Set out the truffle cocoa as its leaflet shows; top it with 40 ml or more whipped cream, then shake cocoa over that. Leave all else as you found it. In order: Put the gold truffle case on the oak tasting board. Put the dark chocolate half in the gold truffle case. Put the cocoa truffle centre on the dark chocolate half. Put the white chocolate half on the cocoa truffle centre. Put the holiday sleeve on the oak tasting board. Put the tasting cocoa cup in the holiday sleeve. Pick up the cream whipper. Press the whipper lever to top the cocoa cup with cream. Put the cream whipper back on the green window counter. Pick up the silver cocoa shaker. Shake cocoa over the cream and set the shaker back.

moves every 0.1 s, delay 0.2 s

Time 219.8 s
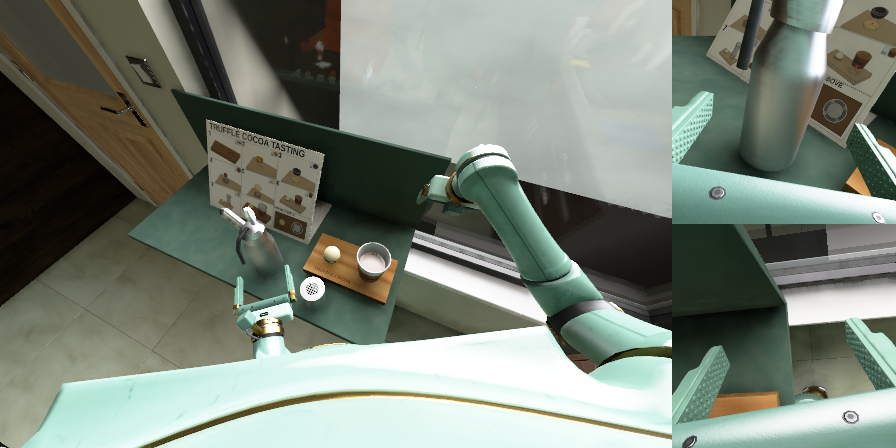C556 R567615342512589544596500473096e600599268 L451639307473509596596500527110e407609221 E494555

L499501519500492500500
L495502529500492500500
L491502533
L488503533500498500500e500499524
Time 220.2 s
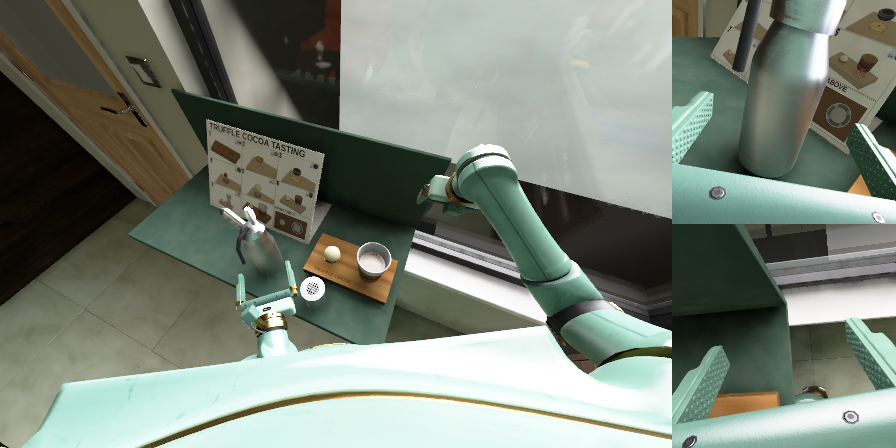C556 R567615342512589544596500473096e600599268 L451640311467509594595500533110e411611223 E494555

L488503531
L490502526
L493501519
L496500509
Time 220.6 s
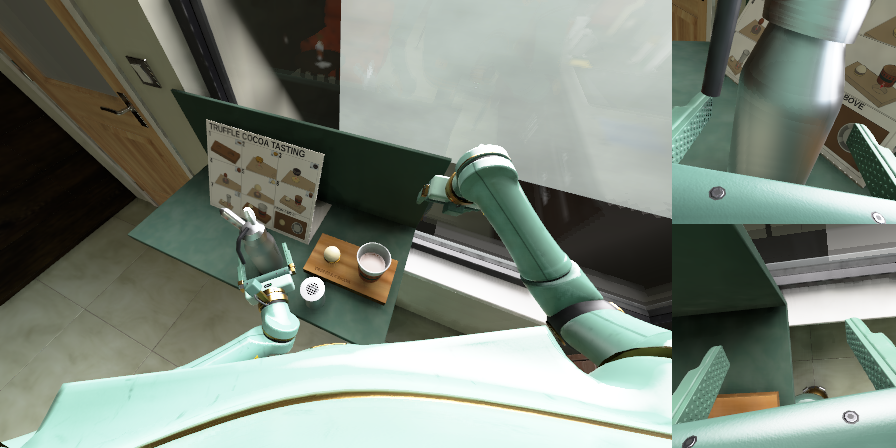C556 R567615342512589544596500473096e600599268 L446641326463508592593500537110e413611234 E494555

L499500503
L500500500
hold
L500500499500501500460
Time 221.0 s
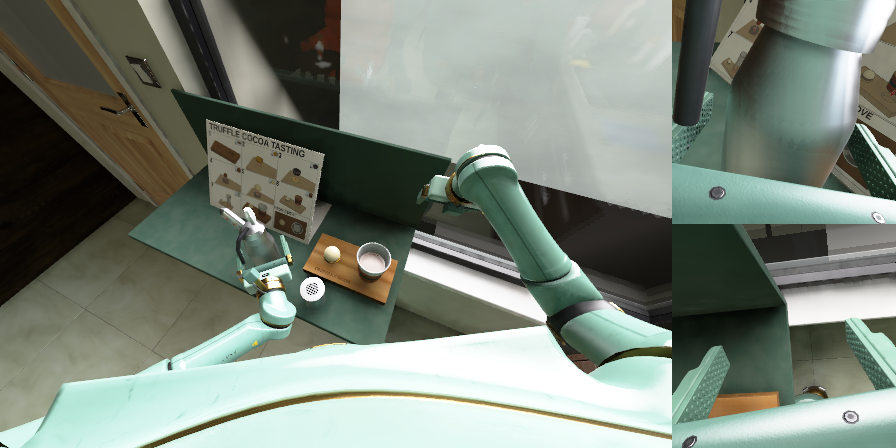C556 R567615342512589544596500473096e600599268 L445641330463508593593500537110e413611235 E494555

L500499499500501500460
L500499500500500500463
hold
hold
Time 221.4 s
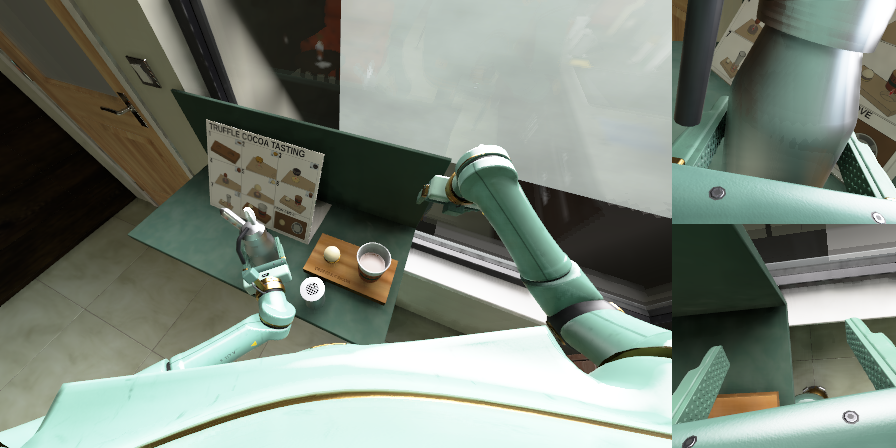C556 R567615342512589544596500473096e600599268 L445641329464509593593500536080e413611235 E494555

hold
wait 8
R500500500500500500514 L501487500
L503474500
L511466499
